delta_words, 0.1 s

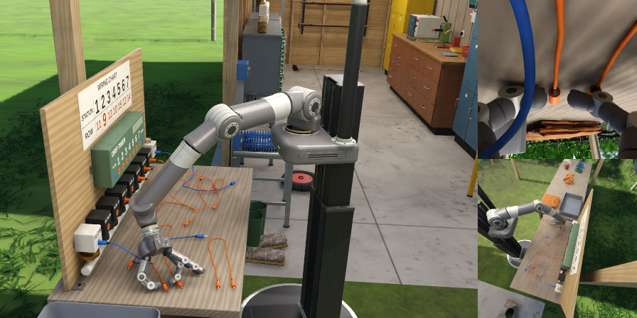R -219 996 1307, 32 80 -50, 91 -10 41, 22, tips 0 -24 158, 30 125 157, 0 21 160, -30 125 157. Base. Camera 1005, 1 38 93, 100 -3 0

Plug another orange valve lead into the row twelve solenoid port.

R right 0 tipaway 0 close 7t500504500i500500500m500495500r500500500 B500500500
